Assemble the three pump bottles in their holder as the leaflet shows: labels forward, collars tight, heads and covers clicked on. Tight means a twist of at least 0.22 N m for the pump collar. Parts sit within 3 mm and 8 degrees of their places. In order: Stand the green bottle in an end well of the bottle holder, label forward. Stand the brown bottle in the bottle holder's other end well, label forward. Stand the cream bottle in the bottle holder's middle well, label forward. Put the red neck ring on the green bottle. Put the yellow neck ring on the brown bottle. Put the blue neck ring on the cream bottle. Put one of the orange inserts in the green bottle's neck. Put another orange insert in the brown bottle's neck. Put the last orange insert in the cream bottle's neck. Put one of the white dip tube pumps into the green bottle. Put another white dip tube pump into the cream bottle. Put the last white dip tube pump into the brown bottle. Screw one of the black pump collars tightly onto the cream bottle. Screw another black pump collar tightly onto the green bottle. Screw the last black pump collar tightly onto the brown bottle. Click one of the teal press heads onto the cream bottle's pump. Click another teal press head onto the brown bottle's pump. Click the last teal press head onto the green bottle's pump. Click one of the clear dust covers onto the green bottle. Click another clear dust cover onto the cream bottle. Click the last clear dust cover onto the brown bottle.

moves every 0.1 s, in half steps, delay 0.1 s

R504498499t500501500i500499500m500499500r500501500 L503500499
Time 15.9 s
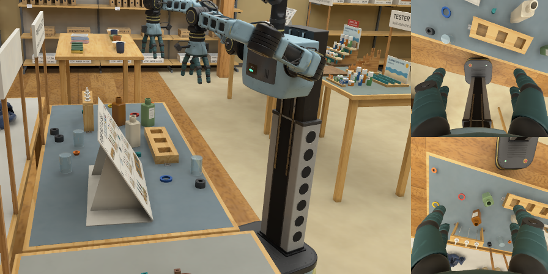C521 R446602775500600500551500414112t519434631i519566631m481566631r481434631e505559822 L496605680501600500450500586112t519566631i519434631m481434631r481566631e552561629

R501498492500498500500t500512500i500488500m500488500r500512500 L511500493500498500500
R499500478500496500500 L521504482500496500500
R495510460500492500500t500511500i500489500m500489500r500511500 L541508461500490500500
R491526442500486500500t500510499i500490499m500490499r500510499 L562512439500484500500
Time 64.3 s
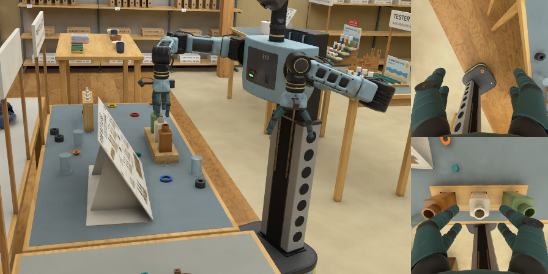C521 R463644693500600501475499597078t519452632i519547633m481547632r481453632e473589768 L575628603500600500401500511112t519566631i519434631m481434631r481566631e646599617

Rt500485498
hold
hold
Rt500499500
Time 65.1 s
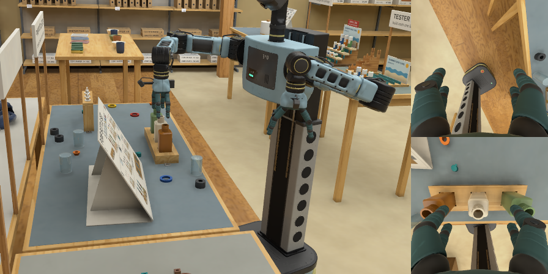C521 R462644695500600501475499597095t519445631i519556632m481556632r481444631e473589770 L575628603500600500401500511112t519566631i519434631m481434631r481566631e646599617

R459498604t500512498i500489500m500489500r500511500
R446500636t500512494i500489498m500489497r500512496e518498619
R440502653t500514487i500489493m500489492r500512491
R437502662500500500500t500516483i500488486m500487486r500515485
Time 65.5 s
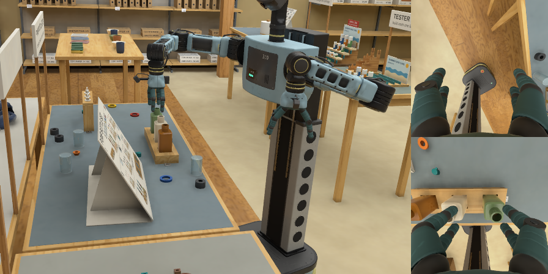C521 R453644715500600501475499597067t519460625i519544630m481543629r481457628e475589789 L575628603500600500401500511112t519566631i519434631m481434631r481566631e646599617

R436502664t500513486i500485483m500485483r500515484
R436506666t500509491i500487486m500487486r500512487
R436508666t500503496i500490489m500491490r500505493
R436512666500500500500t500501498i500496495m500496496r500503496
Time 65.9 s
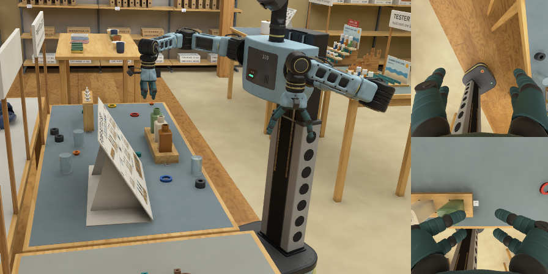C521 R442645744500600500475500597038t519474611i519528613m481528613r481472613e484591808 L575628603500600500401500511112t519566631i519434631m481434631r481566631e646599617

R436516664i500498497m500498497r500502497
R436522664t500503499i500498500m500497499r500504499
R438528660t500501500i500499500m500500499r500501500
R443538650t500500501r500500499
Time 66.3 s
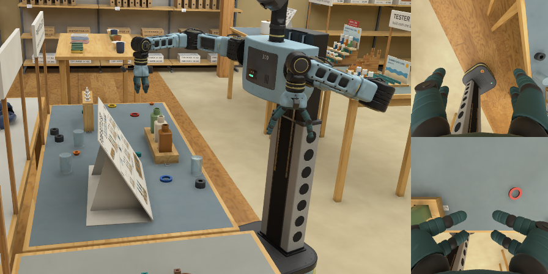C521 R431649771501600499475501597034t519475610i519526611m481525610r481475611e492593818 L575628603500600500401500511112t519566631i519434631m481434631r481566631e646599617

R449548635t500499500i500500499m500501500r500499499
R460560609t500499500
R469566582
R482568551e493506495
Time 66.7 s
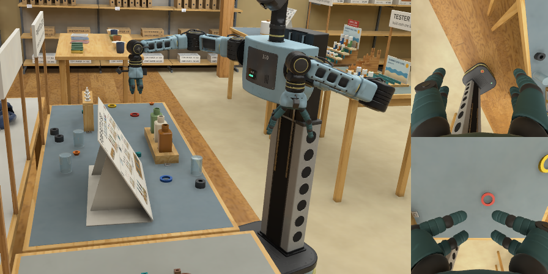C521 R423658791501600499475501597035t519474610i519525610m481526610r481474610e493594820 L575628603500600500401500511112t519566631i519434631m481434631r481566631e646599617

R491564526e492504493
R497548509
R499532502
R502516501
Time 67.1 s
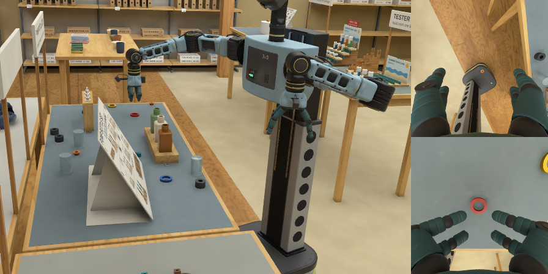C521 R422668795501600500475500597035t519474610i519525610m481526610r481474610e492595818 L575628603500600500401500511112t519566631i519434631m481434631r481566631e646598617

hold
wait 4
R503498499
hold
R501498498
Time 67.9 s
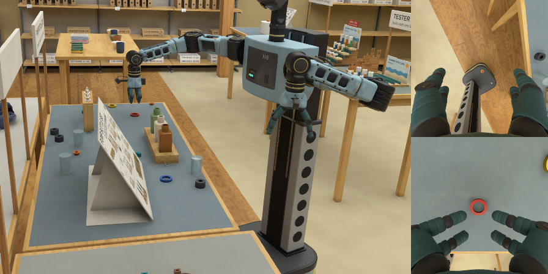C521 R422669794500600500475500597035t519474610i519525610m481526610r481474610e492595819 L575628603500600500401500511112t519566631i519434631m481434631r481566631e646598617

hold
hold
hold
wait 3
R504510499
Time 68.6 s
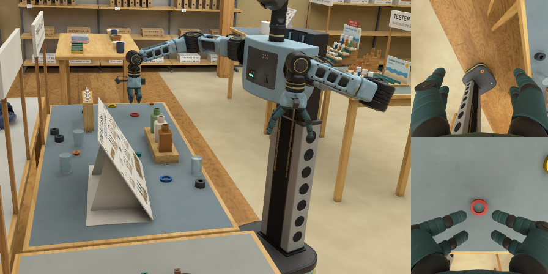C521 R422669794500600500475500597035t519474610i519525610m481526610r481474610e492595818 L575628603500600500401500511112t519566631i519434631m481434631r481566631e646598617

R504526499
R504548499
R504566499
R504570499
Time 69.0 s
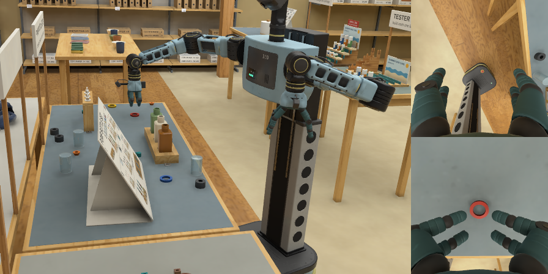C521 R422676794500600500475500597035t519474610i519525610m481526610r481474610e491597817 L575628603500600500401500511112t519566631i519434631m481434631r481566631e646598617

R504564501500500500500
R502546501
R502530501
R502514501
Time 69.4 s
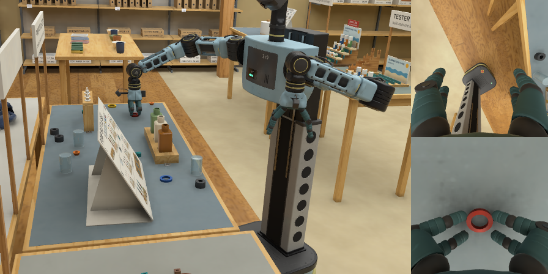C521 R422685794501600500475500597035t519474610i519525610m481526610r481474610e489599814 L575628603500600500401500511112t519566631i519434631m481434631r481566631e646598617

hold
hold
Rt500504499i500496499m500496499r500504499
hold
hold
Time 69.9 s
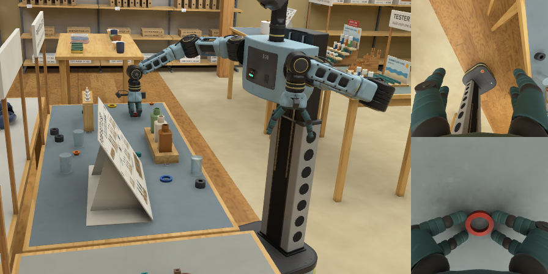C521 R422686794500600500475500597032t519476610i519524610m481525610r481476610e489600814 L575628603500600500401500511112t519566631i519434631m481434631r481566631e646598617

Rt500505500i500495500m500494500r500505500
Rt500505500i500495500m500495500r500505500
Rt500505500i500495500m500495500r500505500
Rt500501499i500499499m500498499r500501499
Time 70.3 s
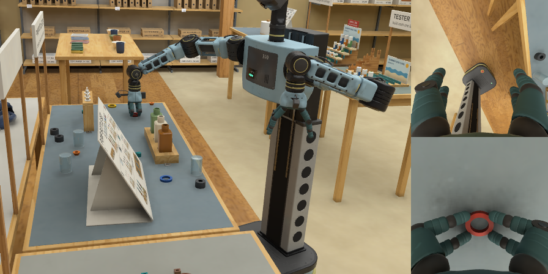C521 R422686794500600500475500597023t519481610i519520610m481520610r481480609e489599814 L575628603500600500401500511112t519566631i519434631m481434631r481566631e646598617

Rt500502498i500497497m500496497r500503498
Ri500496496m500495496r500504497
hold
Rt500503499i500496499
Rt500503498m500495498r500504498
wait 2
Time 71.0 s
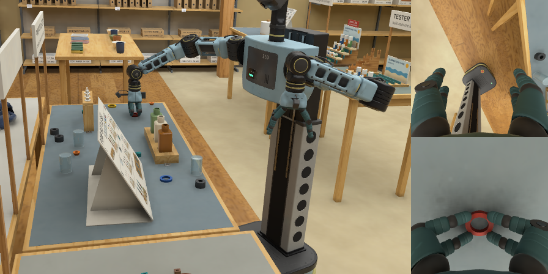C521 R422686794500600500475500597021t519481609i519518608m481519609r481481609e489599814 L575628603500600500401500511112t519566631i519434631m481434631r481566631e646598617

R502490501
R502474501
R501444498
R504414495
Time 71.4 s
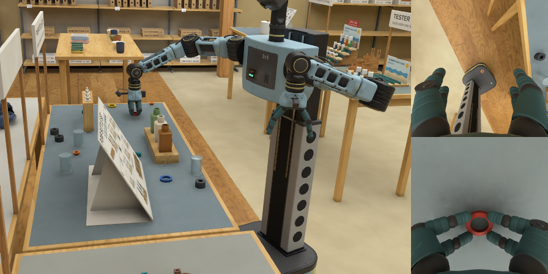C521 R422682794500600500475500597021t519482608i519518609m481519609r481482608e490598816 L575628603500600500401500511112t519566631i519434631m481434631r481566631e646598617

R507382486
R513362475
R522350455
R531350435
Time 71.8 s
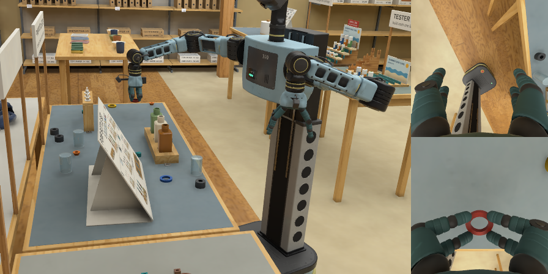C521 R424660790499600500475500597020t519482608i519518609m481519609r481482608e494594820 L575628603500600500401500511112t519566631i519434631m481434631r481566631e646598617

R543362413
R551378395
R558398376e478478473
R565418364e466476463
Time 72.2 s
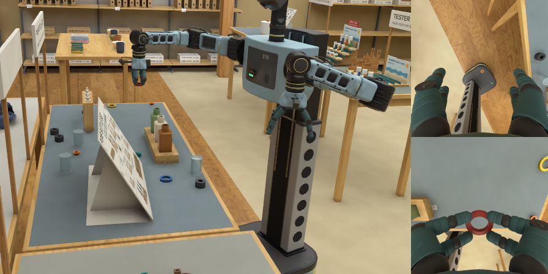C521 R432638773499600500475500597020t519482608i519518609m481519609r481482608e493591819 L575628603500600500401500511112t519566631i519434631m481434631r481566631e646598617

R570438355e460476452
R571454351e455478442
R571470351e450480430
R570482355e452482424
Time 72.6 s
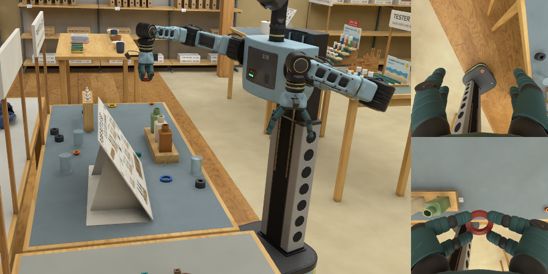C521 R443629748499600501475499597020t519482608i519518609m481519609r481482608e485587810 L575628603500600500401500511112t519566631i519434631m481434631r481566631e646598617

R566492364e457486423
R559498379e462490425
R550504399t500503500i500495497m500495497e471490433
R541514419
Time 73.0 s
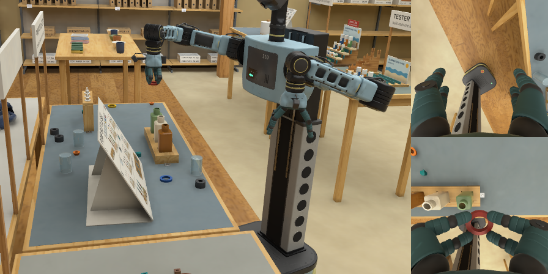C521 R453628726500600501475499597020t519482608i519518609m481519609r481482609e479584797 L575628603500600500401500511112t519566631i519434631m481434631r481566631e646598617

R527526446
R516538472
R508538490
R504528499
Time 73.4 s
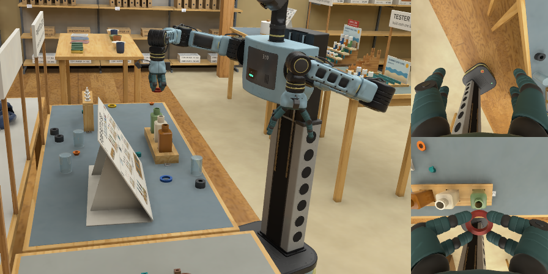C521 R456634718500600501475500597020t519482610i519518609m481518609r481481609e477585792 L575628603500600500401500511112t519566631i519434631m481434631r481566631e646599617

R501516503
hold
hold
hold
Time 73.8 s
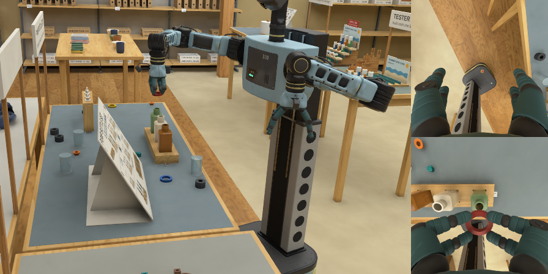C521 R456636719500600500475500597020t519482610i519518609m481518609r481481609e477586792 L575628603500600500401500511112t519566631i519434631m481434631r481566631e646599617

hold
hold
hold
R501500503
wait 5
R501510503
R501526503499500502500
R501550503499500504500
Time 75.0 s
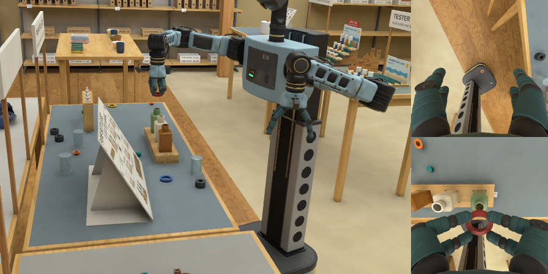C521 R456638719500600500475500597020t519482610i519518609m481518609r481481609e477587792 L575628603500600500401500511112t519566631i519434631m481434631r481566631e646599617

R501568503499500504500
R501566503499500504500
R501554503
R501538503t500503497i500496497m500496498r500505497
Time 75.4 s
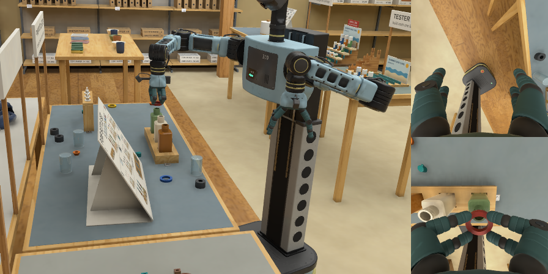C521 R456649719498600500475500597020t519482610i519518609m481518609r481481609e477591793 L575628603500600500401500511112t519566631i519434631m481434631r481566631e646599617

R501526503
R502524501
R502526501
R502526501
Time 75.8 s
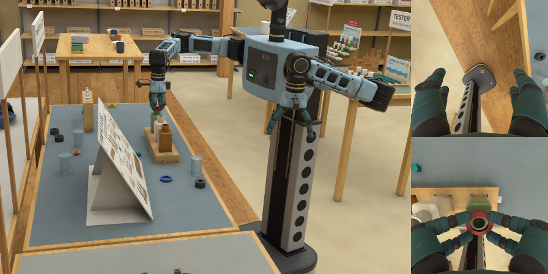C521 R456654719498600500475500597020t519482609i519518609m481519609r481482609e476593793 L575628603500600500401500511112t519566631i519434631m481434631r481566631e646599617

R501522503
R501516503
hold
hold
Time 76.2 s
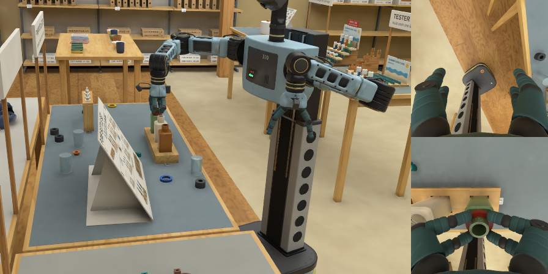C521 R456657719498600500475500597020t519482608i519518609m481519609r481482609e476594793 L575628603500600500401500511112t519566631i519434631m481434631r481566631e646599617

hold
Rt500502499i500497498m500497498r500504498
Rt500501500i500499500m500499500r500501500
Rt500499500i500501500m500501500r500499500
Rt500496500i500503500m500503500r500496500
Rt500494500i500506500m500506500r500494500
Rt500494501i500506501m500506501r500494501
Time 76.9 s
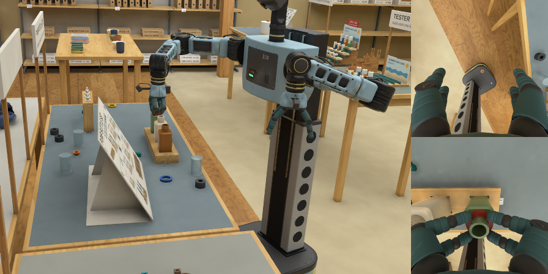C521 R456657719498600499475500597024t519480609i519520609m481520609r481480609e476594793 L575628603500600500401500511112t519566631i519434631m481434631r481566631e646599617

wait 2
Rm500501500
Ri500501500
R501496503
R501484503
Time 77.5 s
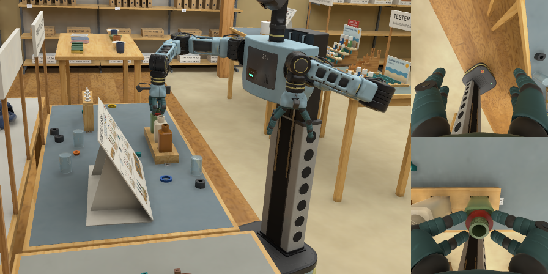C521 R456657719498600499475500597034t519475610i519525610m481525610r481475610e476594793 L575628603500600500401500511112t519566631i519434631m481434631r481566631e646599617

R499468504t500499501i500501501r500499501
R497454509
R491450520500498500500m500501500
R476460551500496500500
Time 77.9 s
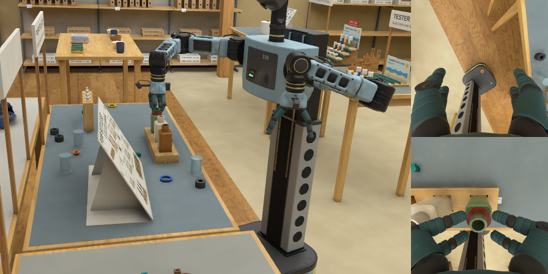C521 R456651719498600499475500597036t519474610i519526610m481525610r481474610e477592794 L575628603500600500401500511112t519566631i519434631m481434631r481566631e646599617

R458474585500494500500e525486555
R440486617500492500500
R429494636500488500500
R423500647500486500500
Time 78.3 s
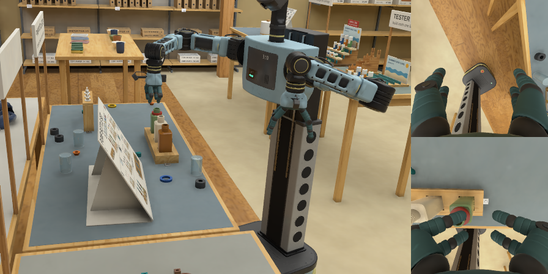C521 R448647734498600499471501596036t519474610i519526610m481526610r481474610e483590806 L575628603500600500401500511112t519566631i519434631m481434631r481566631e646599617

R421502653502486501500
R421504653502484501500
R419506652502484501500
R419508652502484501500
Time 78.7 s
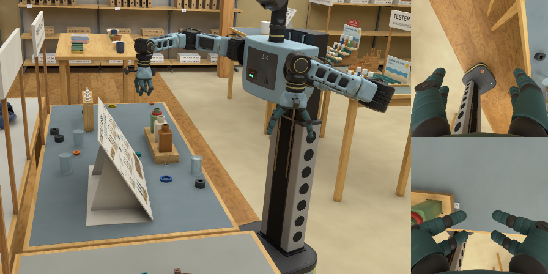C521 R434647760498600498462501593036t519474610i519526610m481526610r481474610e490592816 L575628603500600500401500511112t519566631i519434631m481434631r481566631e646599617

R421512653502484501500
R422516651501486503500
R424522645501486503500e492500493
R434528627503488503500e483502481
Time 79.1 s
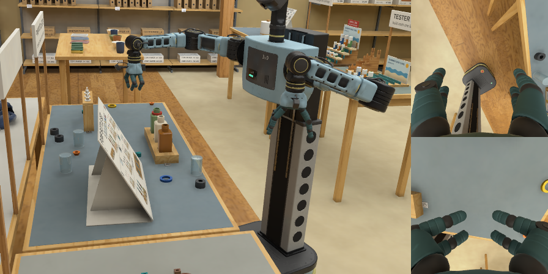C521 R420650786499600497454502589036t519474610i519526610m481526610r481474610e491593817 L575628603500600500401500511112t519566631i519434631m481434631r481566631e646599617

R447532604503492503500e479504476
R464534572503494503500e482506479
R479532541
R492520518
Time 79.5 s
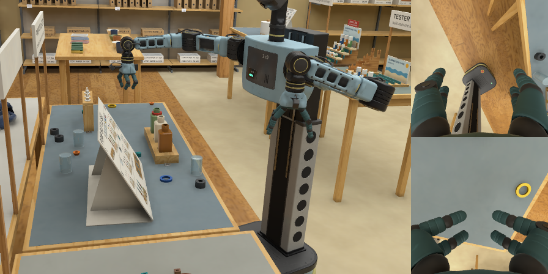C521 R411655803499600498449502586036t519474610i519526610m481526610r481474610e488593813 L575628603500600500401500511112t519566631i519434631m481434631r481566631e646598617

hold
hold
hold
hold
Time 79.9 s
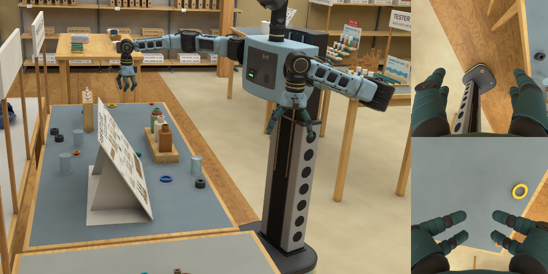C521 R411657804498600499449500586036t519474610i519526610m481526610r481474610e487594813 L575628603500600500401500511112t519566631i519434631m481434631r481566631e646598617

hold
R501500498
R501498496
hold
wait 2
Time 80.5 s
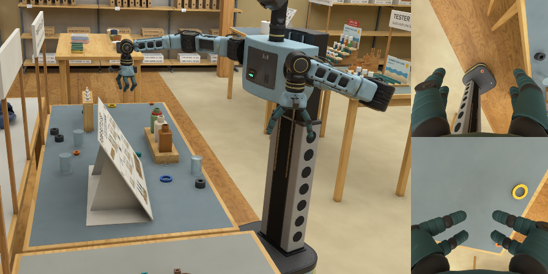C521 R410657804498600499449500586036t519474610i519526610m481526610r481474610e487594813 L575628603500600500401500511112t519566631i519434631m481434631r481566631e646598617

hold
B506500496
B516501488
B528501479
B537501472
